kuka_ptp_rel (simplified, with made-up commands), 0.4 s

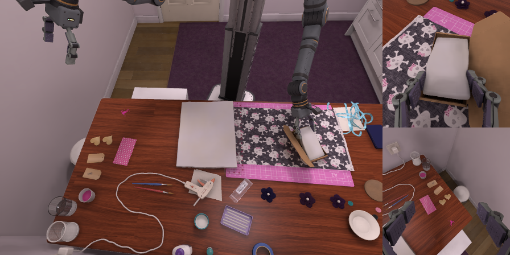R joints 68 9 60 -12 -93 5, 746 -373 583, 52 -34 -78, -35 -92 17, 106. L joints -15 23 80 156 42 78, 413 486 70, 46 53 -72, 78 -63 3, 74. Torso joints 890. Camera 1012 212 959, -41 -26 -87, -40 91 -8

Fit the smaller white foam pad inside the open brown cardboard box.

R: PTP_REL {A1 -0.04, A2 0.00, A3 0.11, A4 0.01, A5 -0.06, A6 -0.01}
R: GRIP(106.0)
L: PTP_REL {A1 0.93, A2 0.27, A3 -1.21, A4 1.99, A5 -0.02, A6 -1.66}
L: GRIP(77.7)
